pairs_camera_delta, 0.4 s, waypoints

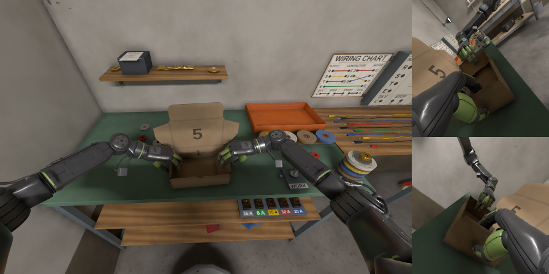R 86 113 664, -51 64 57, -86 -33 -40, 25, tips 15 28 123, 23 67 125, 7 68 124, -10 42 62, -22 40 57. L -138 131 651, 28 65 70, -95 29 11, 26, tips 15 -26 124, 24 -67 125, 6 -67 125, -10 -40 67, -22 -39 60. Base. Camera 595, 0 -72 -69

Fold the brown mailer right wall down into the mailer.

R: position x=+1 y=+16 z=+13 rotation rx=-0.1 ry=+7.5 rz=-7.8 grip=-21 thumb thumb_x=+1 thumb_y=+11 thumb_z=-2 index index_x=-1 index_y=-8 index_z=-1 middle middle_x=-1 middle_y=-7 middle_z=-1 ring ring_x=+0 ring_y=-1 ring_z=-1 little little_x=+0 little_y=+0 little_z=+0 | L: position x=+0 y=+6 z=+4 rotation rx=-0.6 ry=+0.1 rz=+0.7 grip=+1 thumb thumb_x=+0 thumb_y=+0 thumb_z=+0 index index_x=+0 index_y=+0 index_z=+0 middle middle_x=+0 middle_y=+0 middle_z=+0 ring ring_x=+0 ring_y=+0 ring_z=+2 little little_x=+0 little_y=+0 little_z=+0 | base forward=+0 left=+0 turn_left=+0.0
